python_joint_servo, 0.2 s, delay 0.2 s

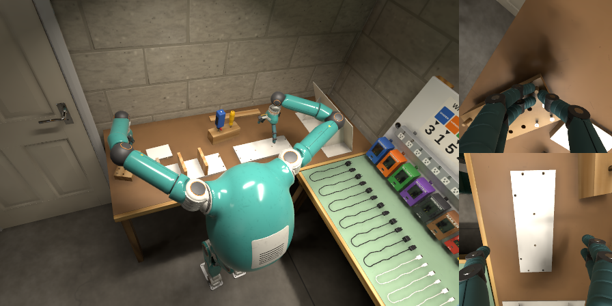R joints 111 103 -74 126 111 -92 52, 370 -324 171, 0 0 -100, 100 -4 0, 126, tips 0 -81 142, 12 80 143, -12 80 143. L joints 116 72 -110 69 -69 73 -45, 592 419 55, 1 7 -100, 50 -86 -5, 2, tips 0 12 146, 12 -9 147, -12 -6 146. Torso joints 429. Base. Camera -438 450 1234, 53 -36 -77, -43 -89 12
right.servo_j([1.944, 1.790, -1.295, 2.206, 1.940, -1.603, 0.905])
right.gripper.move(0.126)
right.move_thumb(0.000, -0.081, 0.142)
right.move_index(0.012, 0.080, 0.143)
right.move_middle(-0.012, 0.080, 0.143)
left.servo_j([2.021, 1.255, -1.925, 1.197, -1.205, 1.276, -0.778])
left.gripper.move(0.002)
left.move_thumb(0.000, 0.012, 0.146)
left.move_index(0.012, -0.009, 0.147)
left.move_middle(-0.012, -0.006, 0.146)
torso.move(0.429)
base.move(0.000, 0.000, 0.000)

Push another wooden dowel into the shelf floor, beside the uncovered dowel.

right.move_thumb(0.000, -0.081, 0.143)
right.move_middle(-0.012, 0.081, 0.143)
left.gripper.move(0.000)
left.move_thumb(0.000, 0.008, 0.145)
left.move_index(0.012, -0.004, 0.146)
left.move_middle(-0.012, -0.008, 0.146)
